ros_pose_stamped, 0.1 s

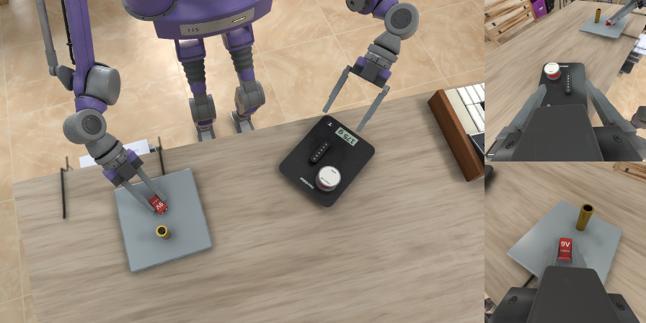R 534 -303 39, 62 36 -70, 48 -88 -3, 25. L 495 183 129, 48 -62 -62, -79 -61 -1, 80. Camera 841 -186 900, -37 12 -92, 30 95 1
right_pose: {position: {x: 0.5337, y: -0.3033, z: 0.0389}, orientation: {x: -0.895, y: -0.223, z: -0.371, w: 0.107}}
right_gripper: {position: 0.0250}
left_pose: {position: {x: 0.4949, y: 0.1833, z: 0.1293}, orientation: {x: 0.808, y: -0.398, z: 0.391, w: 0.189}}
left_gripper: {position: 0.0800}

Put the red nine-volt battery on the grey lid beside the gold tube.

right_pose: {position: {x: 0.5336, y: -0.3033, z: 0.0391}, orientation: {x: -0.895, y: -0.223, z: -0.372, w: 0.107}}
right_gripper: {position: 0.0520}
